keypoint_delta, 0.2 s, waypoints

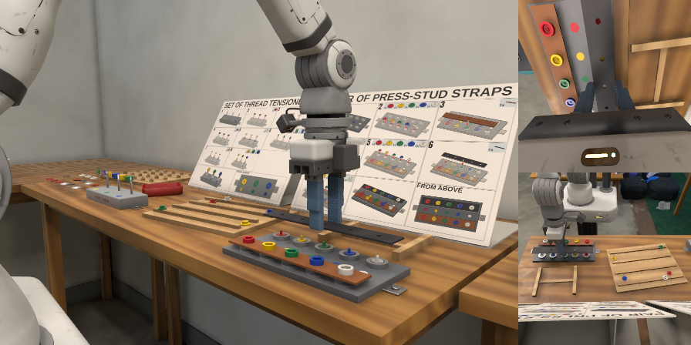R 98 154 601, 1 100 0, 73 0 68, 33. Camera 212, 0 13 99, 100 2 0

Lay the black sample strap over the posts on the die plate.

R496506497503500504495501496
